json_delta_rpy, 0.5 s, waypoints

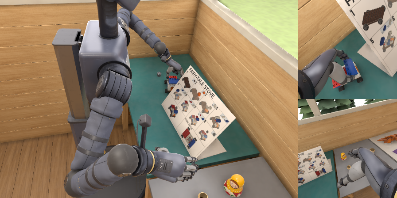R 259 -441 1143, 30 64 -71, 90 -43 0, 96, tips 15 -12 123, 21 106 124, 4 106 125, -13 107 122, -28 104 102. L 411 280 886, -2 -16 -99, -99 10 1, 57, tips 14 -10 124, 23 -83 125, 6 -83 125, -10 -43 56, -22 -42 51. Base. Camera 113 -822 1723, 10 74 -67, 99 -9 5

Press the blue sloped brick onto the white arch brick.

{"right": {"position": {"x": 0.0, "y": -0.7, "z": -1.0}, "rotation": {"roll": 0.5, "pitch": -0.2, "yaw": 0.4}, "thumb": {"thumb_x": 0.0, "thumb_y": 0.1, "thumb_z": 0.0}}, "left": {"position": {"x": 0.3, "y": 4.0, "z": -12.0}, "rotation": {"roll": 0.0, "pitch": -0.2, "yaw": 0.0}, "grip": 0.44, "thumb": {"thumb_x": 3.4, "thumb_y": -38.9, "thumb_z": -10.0}, "index": {"index_x": -0.6, "index_y": 19.8, "index_z": -3.0}, "middle": {"middle_x": -0.4, "middle_y": 19.8, "middle_z": -5.0}, "ring": {"ring_x": -0.3, "ring_y": 0.6, "ring_z": 0.1}, "little": {"little_x": 1.0, "little_y": 1.7, "little_z": 0.9}}, "base": {"forward": -0.2, "left": 0.0, "turn_left": 0.0}}
